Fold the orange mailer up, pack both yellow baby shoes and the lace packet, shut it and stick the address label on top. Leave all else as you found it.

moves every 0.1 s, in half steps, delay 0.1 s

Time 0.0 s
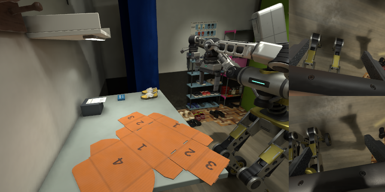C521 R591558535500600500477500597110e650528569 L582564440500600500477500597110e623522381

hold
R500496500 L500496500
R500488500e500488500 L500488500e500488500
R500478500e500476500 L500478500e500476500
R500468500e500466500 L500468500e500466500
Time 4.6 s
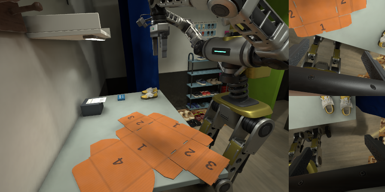C521 R523511519500600500477500597110e583481553 L515517423500600500477500597110e557475366

hold
hold
B501500500
R497504500498500501500
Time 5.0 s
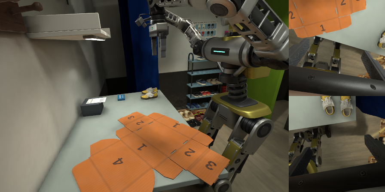C521 R523511519500600500477500597110e581481552 L515517423500600500477500597110e555475365

R496508501496502501500
R496510501491502502500
R493514500488504504500e504518509
R489520498486504505500e507524512
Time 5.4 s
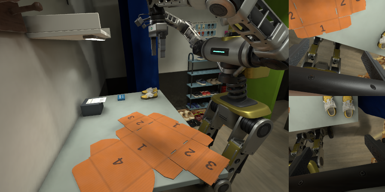C521 R521513519499600495478504597110e581483554 L514517423500600500477500597110e555475365

R486526495484504505500e501532514
R483528490479504505500e497542517
R479532485478504507500e496548518
R476534478475502506500
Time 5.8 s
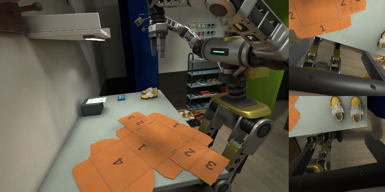C521 R518518517494598482481517597110e581490557 L514517423500600500477500597110e555475365

R472534469473500507500
R469534458472500509500e481558511
R468532446470498507500e472564509
R467530435472494506500e460560502
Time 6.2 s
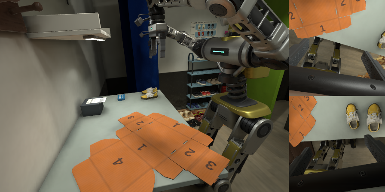C521 R512526509489592462480535591110e578502560 L514517423500600500477500597110e555474365

R466526423472492506500e453550497
R467522415474490505500e448546491
R474520410477488502500e444542484
R480522408483488500500e440532479 Le500498500
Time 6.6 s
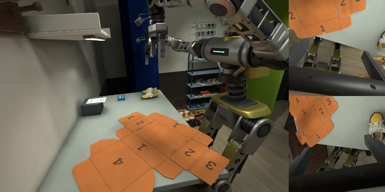C521 R505531493489582444472552581110e568513559 L514517423500600500477500597110e555474365

R488522412490488497500e441518477 Le500502500
R493524416496486495500e438510473
R499530424501486492500e440500469 Le502500499
R503534436508488491500e446492470
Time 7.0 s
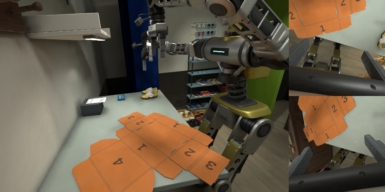C521 R502537474498579438466558575110e555519554 L514517423500600500477500597110e555474365

R505534446514490492500e449484468 Le501498502
R506534454517490493500e452476465 Le501500502
R504534462521492495500e457470465
R505532469522492496500e461464464
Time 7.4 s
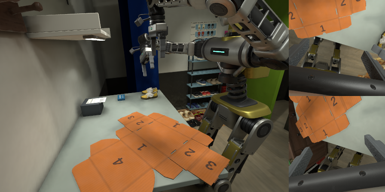C521 R503544462507585447463551578110e544515547 L514517423500600500477500597110e555474365

R503530478523494498500e467460465
R501528487526496501500e471462467
R496526495527498503500e476456468
R494524502527498503500e480456470
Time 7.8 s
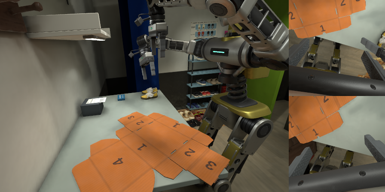C521 R503550458510593464461536584110e536507540 L514516423500600500477500597110e555474365

R492520509525500504500e487456472
R491516514524502505500e492456476
R490512517522504506500e496460478
R489508518520504507500e499464481
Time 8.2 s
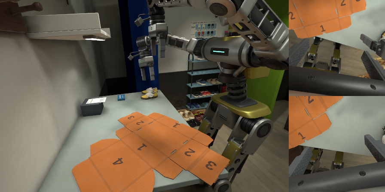C521 R501554460507598482460519590110e533498533 L514517423500600500477500597110e555474365

R488506521519504506500e500468483
R488502521516504505500e501470484
R490500517514502505500e502474486
R492500513511502505500e502480489
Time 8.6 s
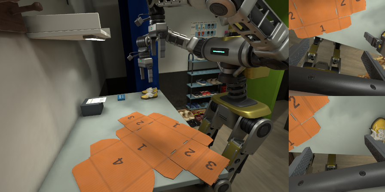C521 R499555465502600495463505593110e533491530 L514517423500600500477500597110e555474365

R495500511507502502500e502486493
R498500507504502502500
hold
hold
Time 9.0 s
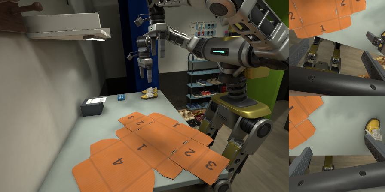C521 R498555466500600500464500593110e533487528 L514517423500600500477500597110e555474365

R497504490500498500500 L503512488500498500500
R495508476500496500500 L507526472500494500500
R492514459500492500500 L513544451500488500500
R489518444500490500491 L520560433500486500491
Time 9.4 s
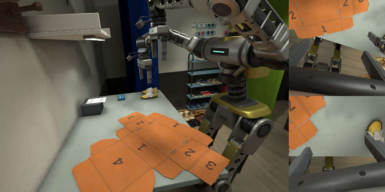C521 R497557463500600500462500592110e532487526 L515520419500600500474500596110e555475362

R488522437500488500500 L523568426500484500500
R489522434500488500484 L523570423500484500484
R487522435500488500500 L523570423500484500500
R487522435500488500493e475506436 L523570423502482499477e534526431
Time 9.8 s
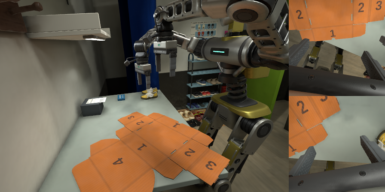C521 R495561450500600500454500589094e525488514 L520535403500600500462500593110e559481345

R487522435500488500500e478508437 L523570423502482499500
R488522437498488501494e481512440 L524568425500484500494
R487522435498488501500 L524570425499484498500
R487522435500488500493 L523570423499482498493
